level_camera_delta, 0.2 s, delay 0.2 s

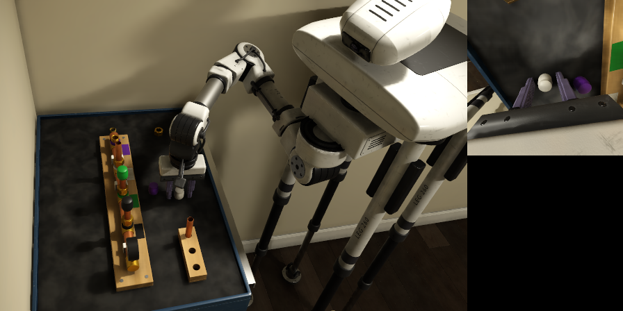R -4 909 788, 0 100 0, -98 0 -22, 44. Base. Camera 923, 11 69 72, 99 -15 0

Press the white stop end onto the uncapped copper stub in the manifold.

R500500500500500500460
